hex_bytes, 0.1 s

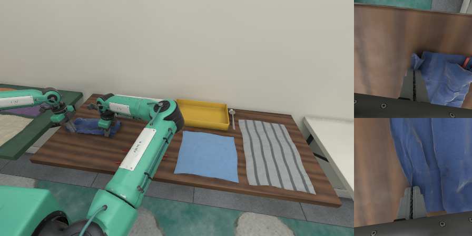R -346 684 714, -20 98 2, 9 0 100, 2. L -536 683 738, 21 98 -5, 23 0 97, 2. Base. Camera 698, 2 62 78, 100 -4 0

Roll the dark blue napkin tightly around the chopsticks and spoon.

800800800800800800F71800800800800800800FFF800800800
